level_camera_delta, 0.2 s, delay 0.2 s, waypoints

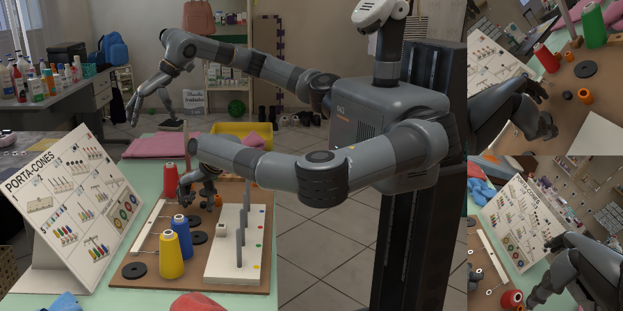R -239 351 1170, 0 100 0, -95 0 -32, 96, tips 17 -13 122, 29 106 123, 6 107 125, -18 107 121. L -117 573 1064, -1 100 0, 86 1 -51, 58, tips 17 -10 123, 27 -84 124, 6 -84 124, -13 -41 67. Camera 623, -1 37 93, 100 3 0

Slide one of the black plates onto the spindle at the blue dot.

R500500500500500500500t500500500 L491505487500508500501t500500500i500500500m500500500r500500499
